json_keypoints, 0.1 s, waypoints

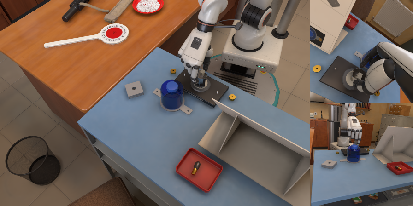R 536 -140 106, -14 11 -98, 95 -27 -16, 30, tips 20 31 177, 22 102 178, 9 63 92, -14 59 82, -32 58 74. Base. Camera 1239 -5 926, -50 -26 -82, -39 92 -5
{"arm": {"points": [552.8, -153.9, 224.6, 512.8, -133.7, 110.5, 560.1, -147.0, 102.5], "thumb": [20.2, 31.3, 176.7], "index": [21.9, 102.1, 178.3], "middle": [9.4, 62.7, 92.3], "ring": [-14.1, 59.0, 81.8], "little": [-31.5, 58.5, 73.6]}, "base": [0.0, 0.0, 0.000]}

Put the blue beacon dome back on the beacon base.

{"arm": {"points": [552.5, -153.9, 224.7, 510.4, -132.7, 111.0, 562.5, -148.1, 102.1], "thumb": [21.1, 27.0, 176.6], "index": [21.7, 105.2, 178.3], "middle": [9.4, 60.5, 99.5], "ring": [-14.3, 57.4, 89.0], "little": [-30.2, 56.1, 79.4]}, "base": [0.4, -0.4, 0.000]}
